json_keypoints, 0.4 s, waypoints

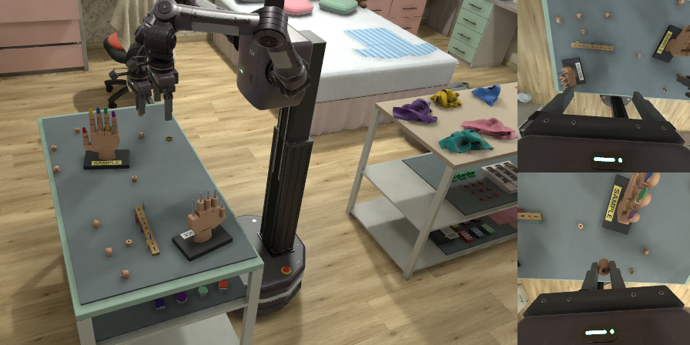R 528 -52 1100, 0 0 -100, 14 -99 0, 20. L 526 244 1266, 0 0 -100, 0 -100 0, 110. Base. Camera 863 1491 1978, -39 -71 -59, -90 42 10
{"right": {"points": [528.6, -52.4, 1219.6, 525.5, -32.5, 1099.6, 531.0, -72.3, 1099.6]}, "left": {"points": [526.5, 243.8, 1386.5, 526.3, 178.9, 1266.4, 526.4, 308.9, 1266.6]}, "base": [0.0, 0.0, 0.000]}

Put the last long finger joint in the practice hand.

{"right": {"points": [528.5, -51.3, 1219.7, 526.8, -41.7, 1099.7, 529.6, -61.5, 1099.7]}, "left": {"points": [526.3, 244.9, 1386.3, 526.2, 179.9, 1266.3, 526.3, 309.9, 1266.3]}, "base": [-6.5, 99.8, 0.024]}
